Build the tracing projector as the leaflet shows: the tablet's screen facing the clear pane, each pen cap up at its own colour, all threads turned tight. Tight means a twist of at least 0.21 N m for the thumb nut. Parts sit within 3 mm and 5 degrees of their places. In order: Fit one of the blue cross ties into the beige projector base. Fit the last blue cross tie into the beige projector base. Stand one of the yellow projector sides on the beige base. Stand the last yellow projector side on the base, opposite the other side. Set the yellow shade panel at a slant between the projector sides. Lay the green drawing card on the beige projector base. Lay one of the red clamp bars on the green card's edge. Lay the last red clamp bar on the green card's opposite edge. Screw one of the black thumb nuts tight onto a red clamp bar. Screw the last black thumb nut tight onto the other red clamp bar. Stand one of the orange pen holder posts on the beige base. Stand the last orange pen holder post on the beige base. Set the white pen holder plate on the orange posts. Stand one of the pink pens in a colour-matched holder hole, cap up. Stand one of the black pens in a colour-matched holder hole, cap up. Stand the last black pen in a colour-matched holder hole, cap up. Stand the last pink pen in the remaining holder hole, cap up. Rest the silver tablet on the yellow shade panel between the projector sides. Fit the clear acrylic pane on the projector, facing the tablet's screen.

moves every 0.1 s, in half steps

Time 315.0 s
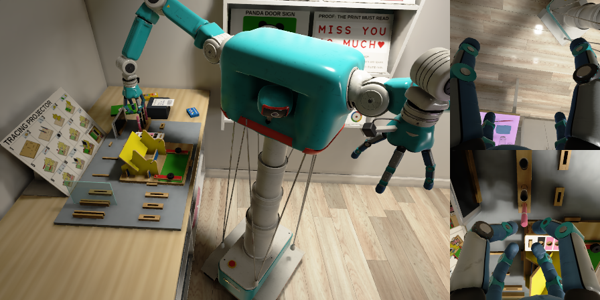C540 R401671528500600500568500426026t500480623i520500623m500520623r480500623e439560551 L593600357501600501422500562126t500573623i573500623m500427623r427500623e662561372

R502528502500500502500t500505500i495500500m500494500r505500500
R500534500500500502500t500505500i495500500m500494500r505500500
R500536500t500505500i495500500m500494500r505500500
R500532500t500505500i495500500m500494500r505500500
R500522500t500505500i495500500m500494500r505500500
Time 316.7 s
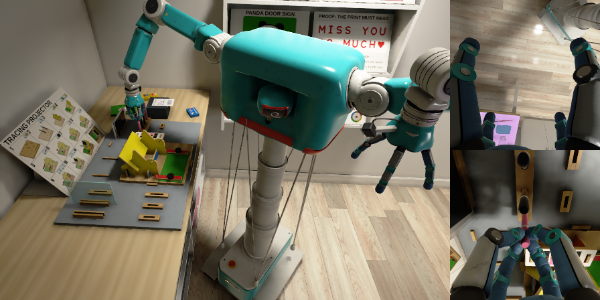C540 R401681528499600500568500426005t500490623i510500623m500509624r491500623e437570553 L593600357501600501422500562126t500573623i573500623m500427623r427500623e662561372

R502442500
R506428497
R513426493
R526436483
R540448469
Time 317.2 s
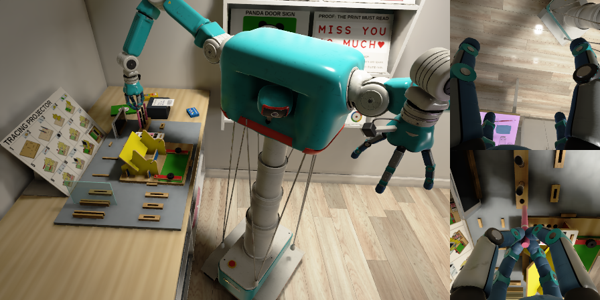C540 R404665526499600500568501426005t500491623i510500623m500509624r491500623e442554549 L593600357501600501422500562126t500573623i573500623m500427623r427500623e662561372

R549466445500502498500
R551480428
R539494426500502500500
R522502436500502500500
R509502463
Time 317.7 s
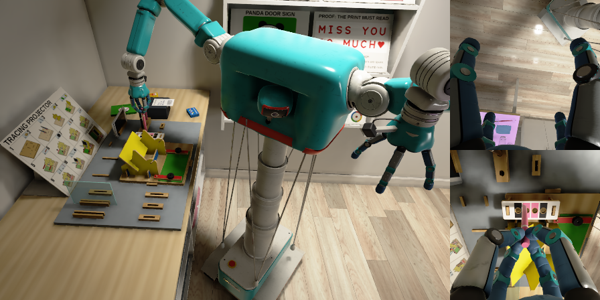C540 R415660509499600501566501425005t500491623i510500623m500509624r491500623e442552547 L593600357501600501422500562126t500573623i573500623m500427623r427500623e662561372

hold
hold
hold
R500500500498500500500
R500504502496500498500
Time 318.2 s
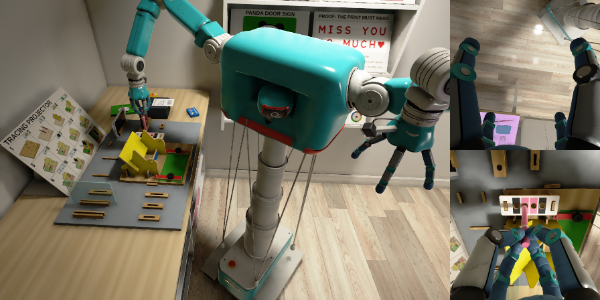C540 R415661508500600500566500425005t500491623i510500623m500509624r491500623e441553548 L593600357501600501422500562126t500573623i573500623m500427623r427500623e662561372

R502506502496500498500
R502508502
R500510500
R500510500
R500508500
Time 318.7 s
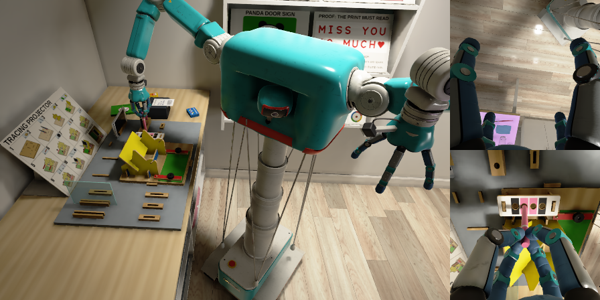C540 R415664508501600498566498425005t500491623i510500623m500509624r491500623e440555548 L593600357501600501422500562126t500573623i573500623m500427623r427500623e662561372

R500508500
R500510502
R502510502
R502510500
R500508500
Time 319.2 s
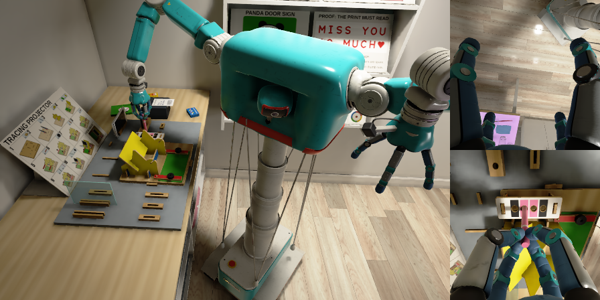C540 R415667508501600498566498425005t500491623i510500623m500509624r491500623e439559549 L593600357501600501422500562126t500573623i573500623m500427623r427500623e662561372

R500508502
R500510500
R500510500
R500508500
R500508502
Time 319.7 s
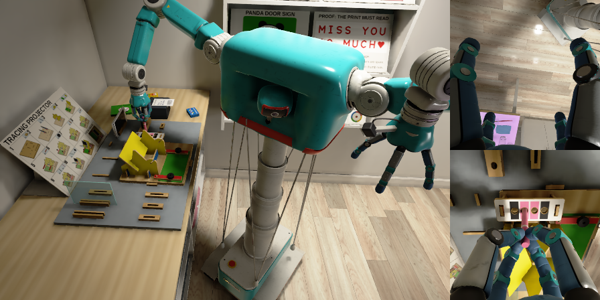C540 R415670508501600498566498425005t500491623i510500623m500509624r491500623e438562550 L593600357501600501422500562126t500573623i573500623m500427623r427500623e662561372

R502510500
R502510500
R500510500
R500510502
R500508502
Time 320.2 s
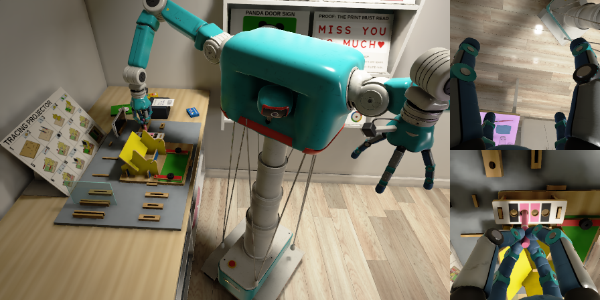C540 R415673508501600498566498425005t500491623i510500623m500509624r491500623e437565551 L593600357501600501422500562126t500573623i573500623m500427623r427500623e662561372

R500508500
R502510500
R502510500
R500510502
R500508500
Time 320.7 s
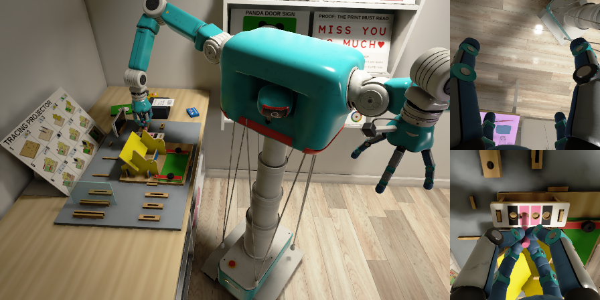C540 R415676508501600498566498425005t500491623i510500623m500509624r491500623e436569552 L593600357501600501422500562126t500573623i573500623m500427623r427500623e662561372

R500508500
R500510500
R500510500
R502510500
R502508500
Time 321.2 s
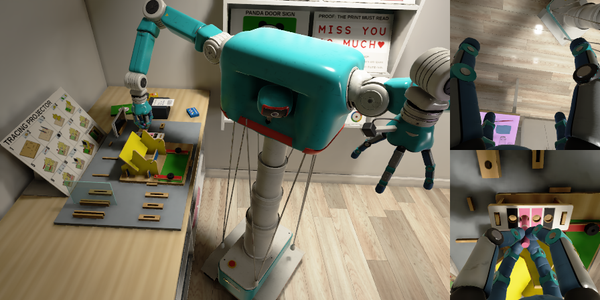C540 R415679507501600498566498425005t500491623i510500623m500509624r491500623e436573553 L593600357501600501422500562126t500573623i573500623m500427623r427500623e662561372

R500508502
R500506502
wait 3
Rt500506497i492500495m500491495r508500495
Rt500499500i499500500m500499500r501500500
R500496500t500498500i501500500m500501500r499500500
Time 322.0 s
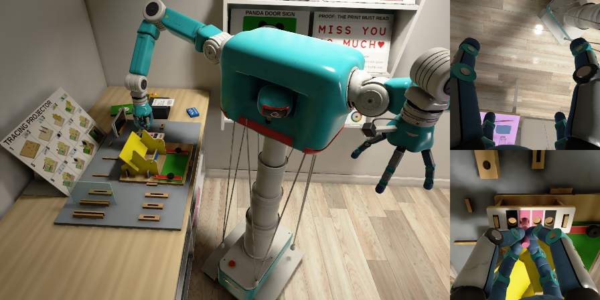C540 R415681508501600498566498425006t500490623i510500623m500509624r490500623e435574553 L593600357501600501422500562126t500573623i573500623m500427623r427500623e662561372

Rt500497500i503500500m500503500r498500500
Rt500497499i504500499m500504499r497500499
Rt500493499i508500499m500510499r492500499
Rt500491500i509500500m500511499r489500500
hold
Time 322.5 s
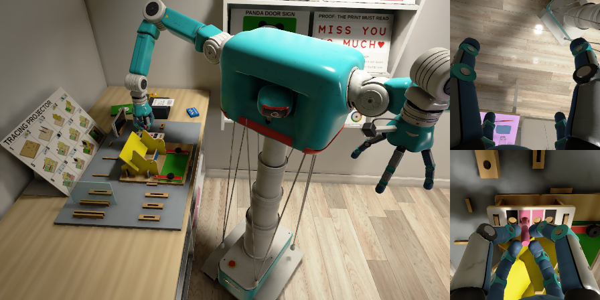C540 R415681507501600498566498425021t500482623i517500622m500517623r484500623e435574553 L593600357501600501422500562126t500573623i573500623m500427623r427500623e662561372

R500490502m500505500
R499470508r498500500
R497452524
R493450556
R482456586500498500500
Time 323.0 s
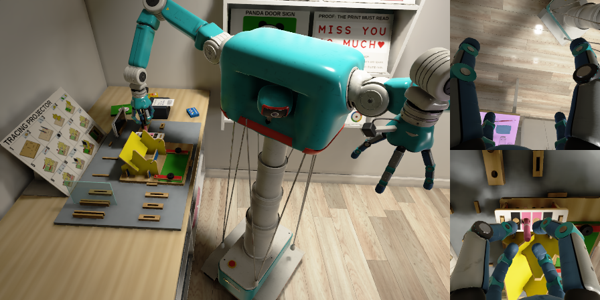C540 R414673513501600498566498425030t500478623i521500623m500522623r479500623e438561550 L593600357501600501422500562126t500573623i573500623m500427623r427500623e662561372

R463470608502498500500
R451484609504498502500
R447496588
R459502557
R479502528
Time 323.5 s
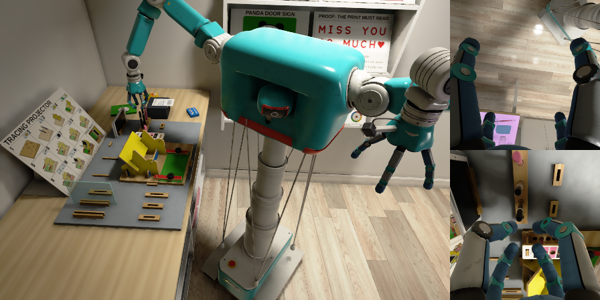C540 R403669537499600500567500426030t500478623i521500623m500522623r479500623e441556550 L593600358501600501422500562126t500573623i573500623m500427623r427500623e662561372

hold
hold
hold
hold
R498508500t500505500i495500500m500495500r505500500
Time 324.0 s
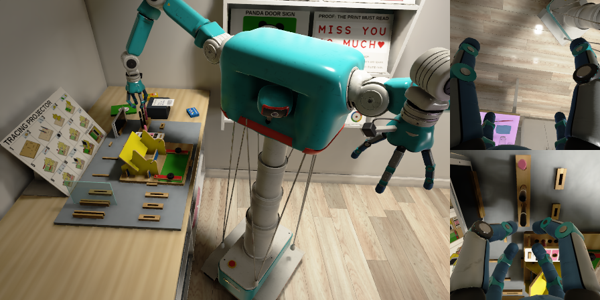C540 R402670538499600500567500426030t500478623i521500623m500522623r479500623e441556550 L593600358501600501422500562126t500573623i573500623m500427623r427500623e662561372

R496518498498500500500
R498530498t500505500i495500500m500495500
R498536500498500502500t500505500i495500500m500495500r505500500
R500536500t500505500i495500500m500495500r505500500
R500532500t500505500i495500500m500495500r505500500
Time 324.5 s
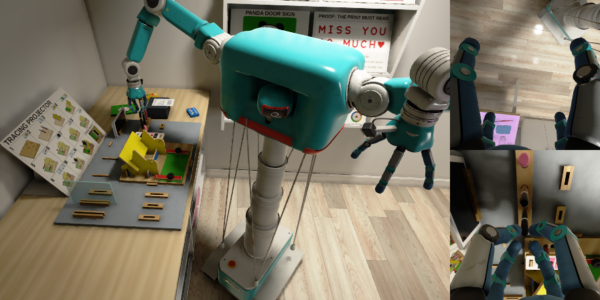C540 R401678538499600499567500426016t500486623i515500623m500515623r485500623e439563552 L593600358501600501422500562126t500573623i573500623m500427623r427500623e662561372

R500524500t500505500i495500500m500495500r505500500
R500514500t500505500i495500500m500495500r505500500
R500506500t500505500i494500500m500495500r505500500
Rt500500499i496500500m500499500r506500500
Rt500504497i493500496m500493496r507500496
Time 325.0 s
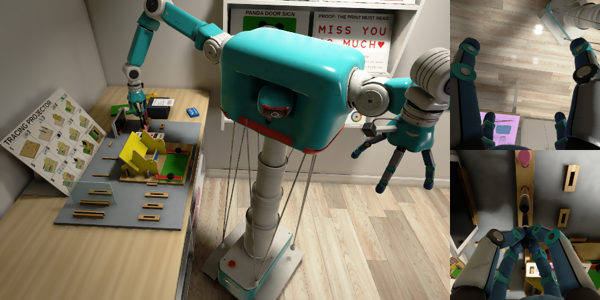C540 R401682537499600499567500426007t500491624i510500625m500512624r490500624e438567553 L593600357501600501422500562126t500573623i573500623m500427623r427500623e662561372

Rt500508495i487500492m500487492r513500492
Rt500512493i483500488m500482489r517500488
Rt500511494
Ri484500490m500484490r516500490
hold
R500494502
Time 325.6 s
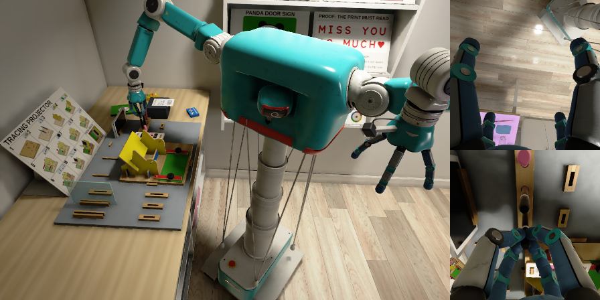C540 R401682538499600499567500426005t500492622i509500623m500510623r491500623e438567553 L593600357501600501422500562126t500573623i573500623m500427623r427500623e662561372

R500472502
R502448500
R504438497
R507442491
R519446474
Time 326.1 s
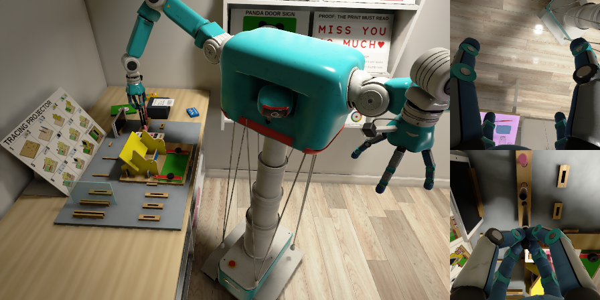C540 R402670537499600499567500426005t500492622i509500623m500510623r491500623e441557551 L593600357501600501422500562126t500573623i573500623m500427623r427500623e662561372

R536448456
R552452434502500498500e516446466
R562462421502502498500e509452457
R567478413e501464456
R565490413500502500500e493478455
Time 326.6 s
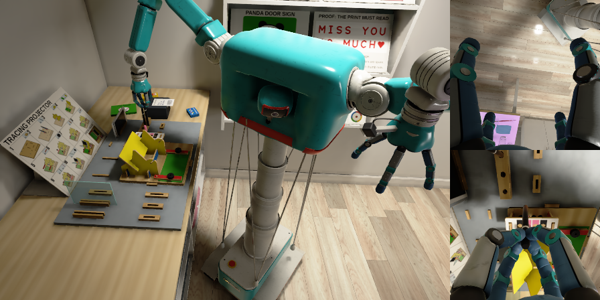C540 R416660519499600500567501426005t500492622i509500623m500510623r491500623e444544541 L593600357501600501422500562126t500573623i573500623m500427623r427500623e662561372

R555500430e488492462
R540506448e487502470
R521506472e490504485
Re497504496
hold
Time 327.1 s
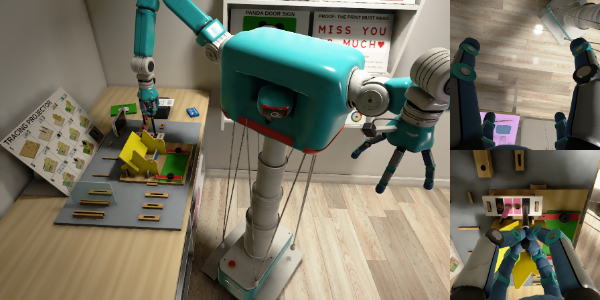C540 R425661507499600500566501425005t500492622i509500623m500510623r491500623e442543534 L593600357501600501422500562126t500573623i573500623m500427623r427500623e662561372

hold
hold
R500498502498500500500
R502500502496500500500
R502504502496500500500
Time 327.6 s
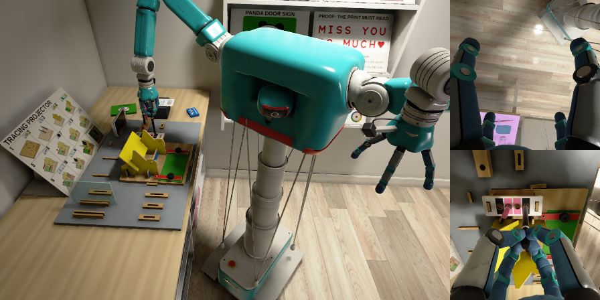C540 R425661507500600499566499425005t500492622i509500623m500510623r491500623e442543535 L593600357501600501422500562126t500573623i573500623m500427623r427500623e662561372

R502508502
R500508502
R500508500
R500510500
R502510500
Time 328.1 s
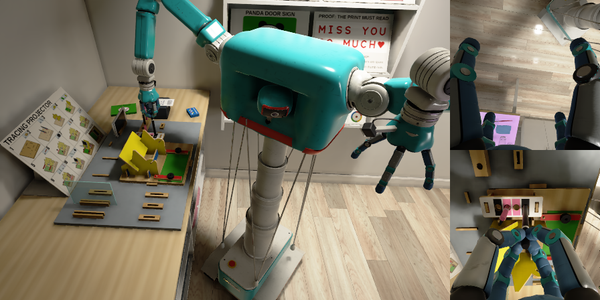C540 R425664507500600498566499425005t500492622i509500623m500510623r491500623e440546536 L593600357501600501422500562126t500573623i573500623m500427623r427500623e662561372

R500508500
R500508502
R500510502
R500510500e491510495
R500508500e492508497
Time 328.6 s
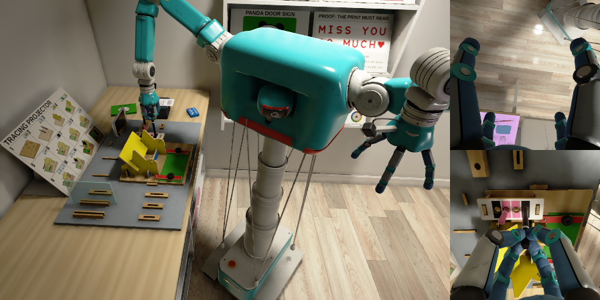C540 R425667508500600498566499425005t500492622i509500623m500510623r491500623e438548536 L593600358501600501422500562126t500573623i573500623m500427623r427500623e662561372

R502508500
R502510500
R500510502
R500510502
R500508500
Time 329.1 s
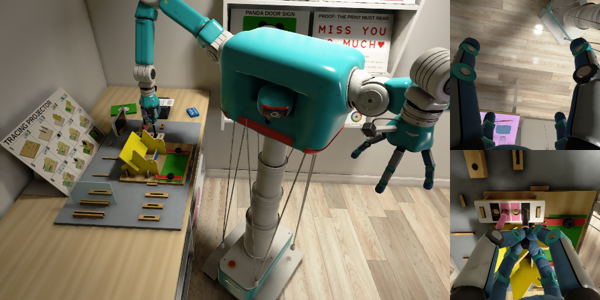C540 R425670507500600498566499425005t500492622i509500623m500510623r491500623e437552538 L593600358501600501422500562126t500573623i573500623m500427623r427500623e662561372

R502508500
R500508500
R502510502
R500510502t500510495m500485491r517499489
R500510500e495514507
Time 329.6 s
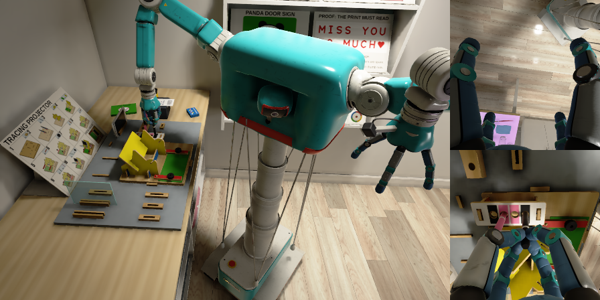C540 R425674508500600498566499425005t500492623i509500623m500510623r491500623e436556541 L593600357501600501422500562126t500573623i573500623m500427623r427500623e662561372

R502510500e495516505
R502508500e498520516
R500508500e499522522
R500508502
R500510502e504532535
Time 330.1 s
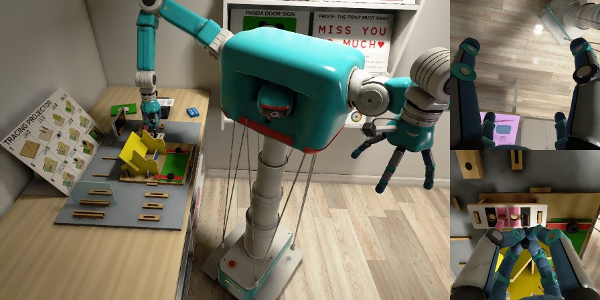C540 R425677507500600498566499425005t500492623i509500623m500510623r491500623e435561545 L593600358501600501422500562126t500573623i573500623m500427623r427500623e662561372

R502510500e511550556
R500510500e518564569
R500508502500502502500e521562561
R500508502
R500508502
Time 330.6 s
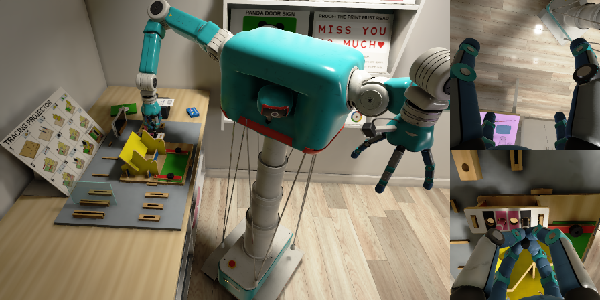C540 R425680508500600498566499425005t500492623i509500623m500510623r491500623e439575558 L593600358501600501422500562126t500573623i573500623m500427623r427500623e662561372

R498504498
hold
hold
hold
R502496500t500508496i487499493m500488494r513499493
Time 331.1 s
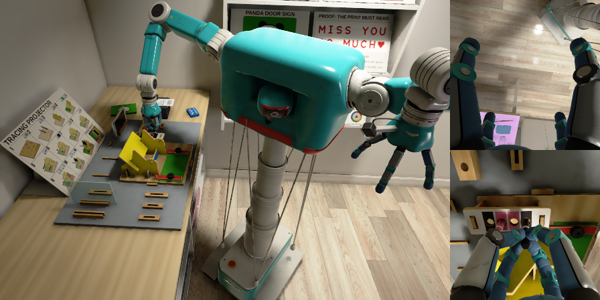C540 R425681508499600498566499425005t500492623i509500623m500510623r491500623e439578560 L593600358501600501422500562126t500573623i573500623m500427623r427500623e662561372

Rt500503499i496500498m500496498r505500498
Rt500499500i501500500m500501500r499500500
R500496502t500498500i502500500m500502500r498500500
Rt500497499i503500499m500503499r497500499
Rt500496499i504500499m500504499r496500499
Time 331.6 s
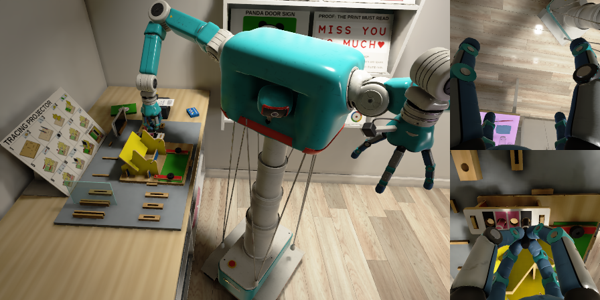C540 R425680508499600498566499425010t500489623i512500623m500513623r488500623e439577559 L593600357501600501422500562126t500573623i573500623m500427623r427500623e662561372

Rt500489500i510500500m500510500r490500500
Rm500508500
R500494502m500506501e494478485
R500482504e478422433
R502474500500498498500e473398404
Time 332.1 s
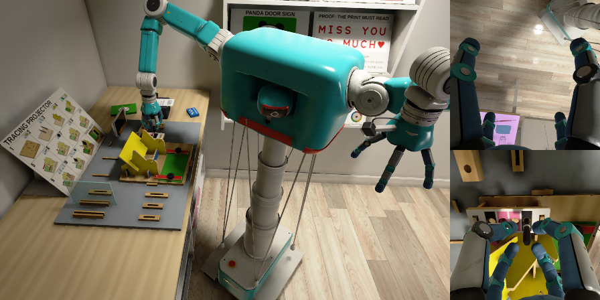C540 R425678508499600498566499425029t500478623i521500623m500521623r479500623e437569553 L593600358501600500422500562126t500573623i573500623m500427623r427500623e662561372

R500470498e487420422
R491472511e502444452
R480476530
R467484554
R455488575
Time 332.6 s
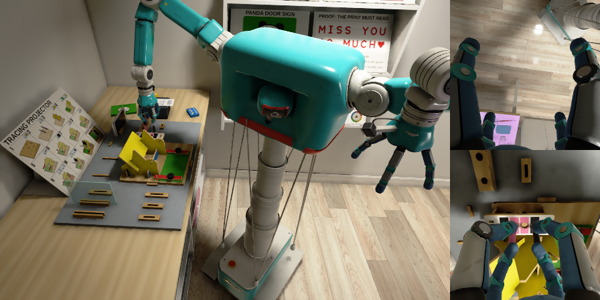C540 R419673516500600498566499425029t500478623i522500623m500521623r479500623e437554540 L593600357501600501422500562126t500573623i573500623m500427623r427500623e662561372

R449490591
R448490600502498500500
R451490603
R454488599504498498500
R462488584504498498500
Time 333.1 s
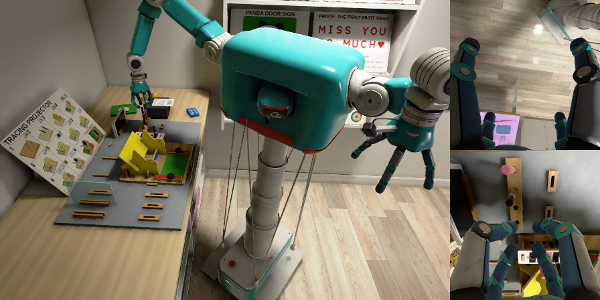C540 R405670542500600500567500425029t500478623i522500623m500521623r479500623e441554548 L593600358501600501422500562126t500573623i573500623m500427623r427500623e662561372

R472490565
R485494539
hold
hold
hold
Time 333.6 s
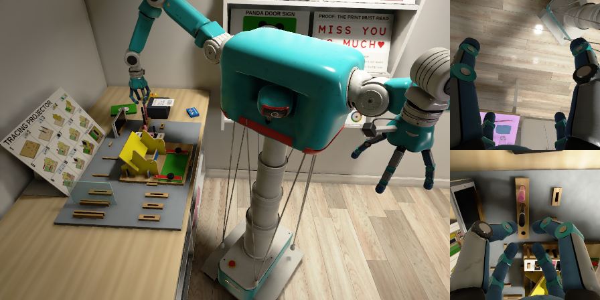C540 R403669548500600500567500426029t500478623i522500623m500521623r479500623e442555550 L593600357501600501422500562126t500573623i573500623m500427623r427500623e662561372

R496508502498498500500t500503500i496500500m500496500r504500500
R492518501t500505500i495500500m500495500r505500500
R496530502t500505500i495500500m500494500r506500500
R498536502t500505500i494500500m500494500r506500500
R500536500t500505500i494500500m500494500r506500500
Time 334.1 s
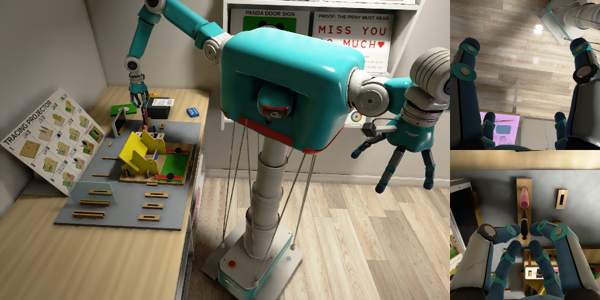C540 R401677548500600499568499426017t500484623i516500623m500515624r485500624e440561552 L593600357501600501422500562126t500573623i573500623m500427623r427500623e662561372

R500532500t500505500i494500500m500494500r506500500
R500524500t500505500i494500500m500494500r506500500
R500516500t500505500i494500500m500494500r506500500
Rt500505500i494500499m500494499r506500499
Rt500503498i495500497m500494497r506500497
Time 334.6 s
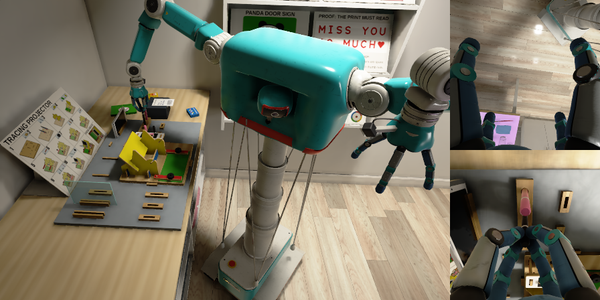C540 R401682548500600499568500426007t500490624i510500625m500510625r490500625e438566553 L593600357501600501422500562126t500573623i573500623m500427623r427500623e662561372

R502500500t500506496i489500493m500488493r512500493
Rt500510493i483500489m500482489r517500489
Rt500511493i483500489m500483489r517500489
hold
Rt500510494
Ri484500490
R500492500
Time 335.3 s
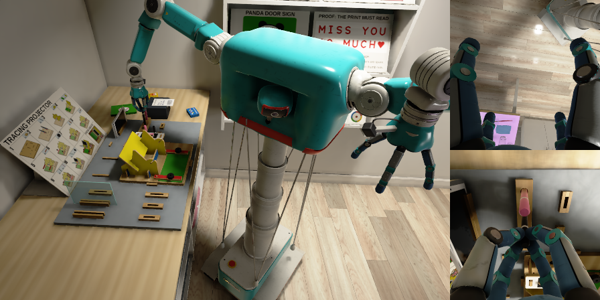C540 R401682548500600499568500426005t500490622i509500623m500509623r491500623e438566553 L593600357501600501422500562126t500573623i573500623m500427623r427500623e662561372

R500470500
R500446500
R502440496
R504446486
R511454461
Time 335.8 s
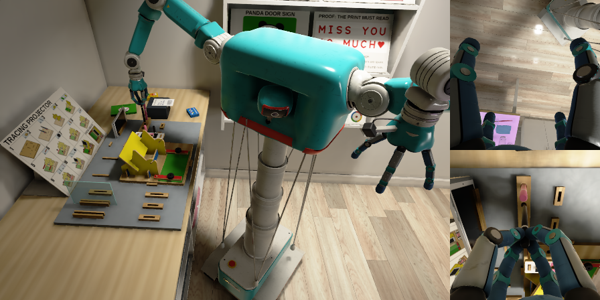C540 R402670547500600499568500426005t500490622i509500623m500509623r491500623e441556551 L593600357501600501422500562126t500573623i573500623m500427623r427500623e662561372

R516460431e507460473
R521464406500502500500e501462462
R523468390502504500500
R522474386
R519480392
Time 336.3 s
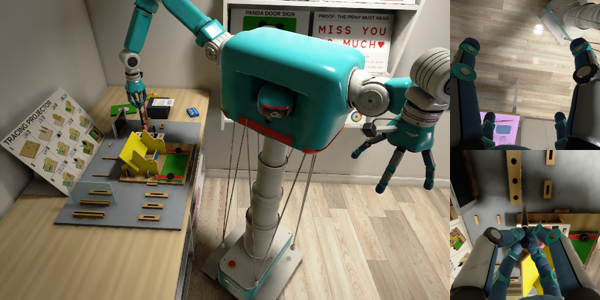C540 R407662522500600500567501425005t500490622i509500623m500509623r491500623e441547541 L593600357501600501422500562126t500573623i573500623m500427623r427500623e662561372

R514490415
R509498443e486506480
R504500470e492504487
Re497502496
R500498500
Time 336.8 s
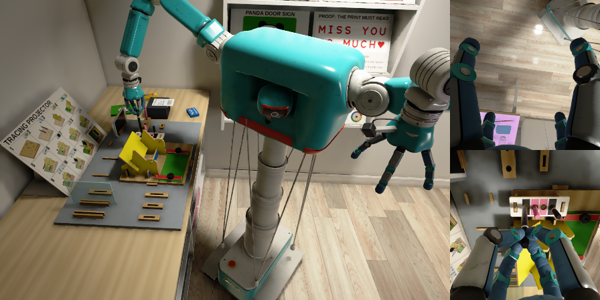C540 R409661508500600501566500425005t500490622i509500623m500509623r491500623e439548537 L593600357501600501422500562126t500573623i573500623m500427623r427500623e662561372

hold
hold
R504500500496500502500
R508500501494500501500
R506504503494500501500
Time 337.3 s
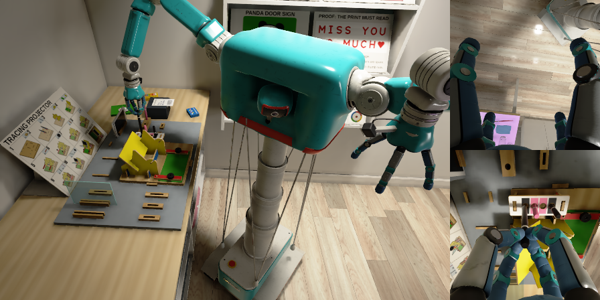C540 R410661508499600498566499425005t500490622i509500623m500509623r491500623e439548538 L593600357501600501422500562126t500573623i573500623m500427623r427500623e662561372

R504508502
R502510502
R500508500
R500508500
R500510502
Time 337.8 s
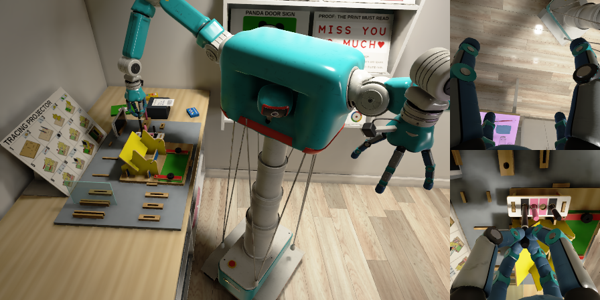C540 R410664508499600497566498425005t500490622i509500623m500509623r491500623e438550539 L593600357501600501422500562126t500573623i573500623m500427623r427500623e662561372

R500510502
R500508500
R500508500
R500510500
R502510502
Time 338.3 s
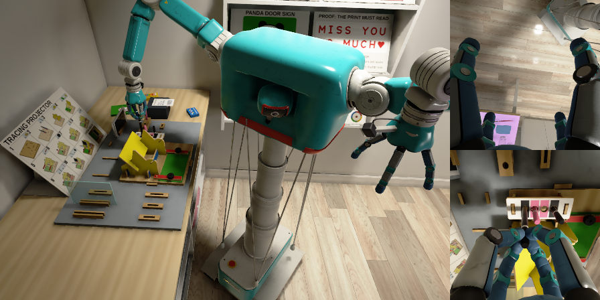C540 R410667508499600497566498425005t500490622i509500623m500509623r491500623e437553540 L593600357501600501422500562126t500573623i573500623m500427623r427500623e662561372

R500508502
R500508500
R500510500
R500510500
R500508500e496510500
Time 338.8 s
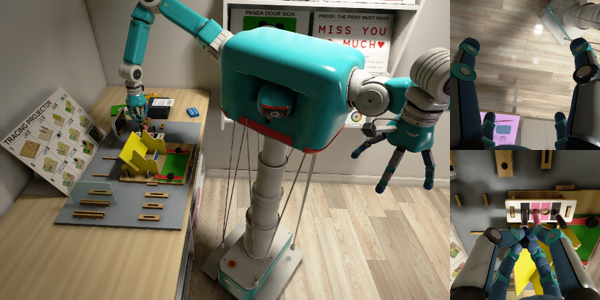C540 R410670508499600497566498425005t500490622i509500623m500509623r491500623e436557542 L593600357501600501422500562126t500573623i573500623m500427623r427500623e662561372

R502508500
R500510500
R500510502
R500510502
R500508502
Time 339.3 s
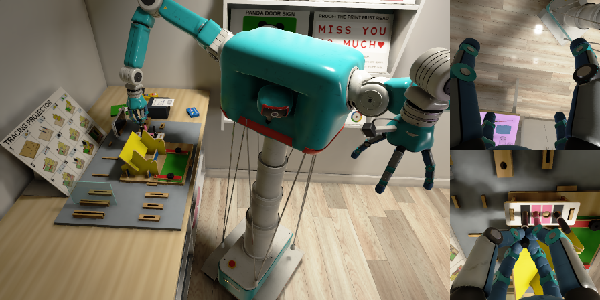C540 R410674508499600497567498425005t500490622i509500623m500509623r491500623e435560543 L593600358501600501422500562126t500573623i573500623m500427623r427500623e662561372

R500508502
R500508500
R500508500
R500508500e495506493
R500508500e495506493
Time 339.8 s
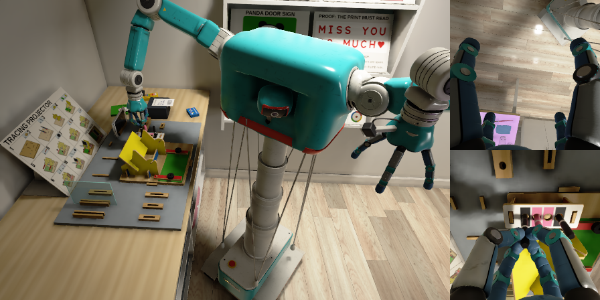C540 R410677508499600497566498425005t500490622i509500623m500509623r491500623e434562542 L593600357501600501422500562126t500573623i573500623m500427623r427500623e662561372

R500510502e493504487
R500510502e494502485
R502508500
R502508498
R502508500
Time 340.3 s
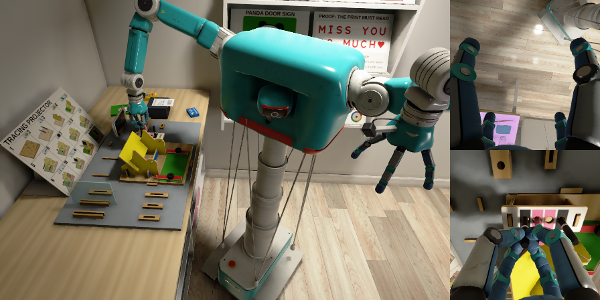C540 R410680508499600497567498425005t500490622i509500623m500509623r491500623e432563538 L593600357501600501422500562126t500573623i573500623m500427623r427500623e662561372

R500506502e494498481
Re496496485
hold
hold
hold
R502496500t500507496i488499493m500487492r513499492
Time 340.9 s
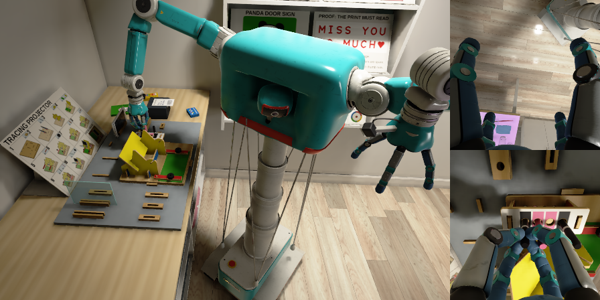C540 R410681508499600497566498425005t500490622i509500623m500509623r491500623e431563536 L593600358501600501422500562126t500573623i573500623m500427623r427500623e662561372

R500494500t500502499i496500498m500495498r505500498
Rt500499500i501500500m500501500r499500500
Rt500498500i502500500m500502500r498500500
Rt500497500i503500500m500503500r497500500
Rt500496500i504500500m500504500r496500500
